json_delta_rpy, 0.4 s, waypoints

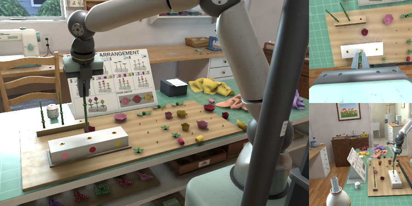R 428 412 230, 26 0 -96, 0 -100 0, 7. Camera -359 564 526, 82 -43 -39, -45 -89 3

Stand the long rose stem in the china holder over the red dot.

{"arm": {"position": {"x": -4.4, "y": -0.3, "z": -11.6}, "rotation": {"roll": -0.1, "pitch": 0.5, "yaw": -0.1}, "grip": 0.04}}
